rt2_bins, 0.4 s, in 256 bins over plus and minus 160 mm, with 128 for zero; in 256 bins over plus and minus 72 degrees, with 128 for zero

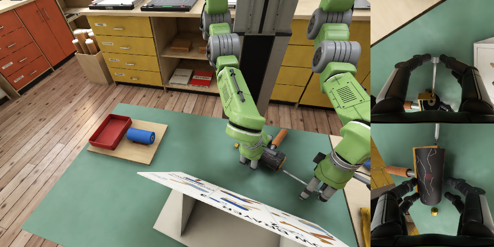R 486 6 38, -33 31 -89, 81 -40 -43, 55, tips 18 -36 147, 18 36 146, -18 35 147, -18 -36 146. L 576 169 32, 0 0 -100, 85 -53 0, 15, tips 18 21 146, 18 -9 146, -18 -64 146, -18 53 146. Base. Camera 884 -123 603, -65 -20 -73, -21 97 -8

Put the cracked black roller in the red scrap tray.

0 127 128 127 128 128 128 165 128 130 127 128 122 128 128 122 128 128 129 128 128 128 128 128 128 128 255 128 128 128 128 128 128 128 128 128 128 128 128 128 128 128
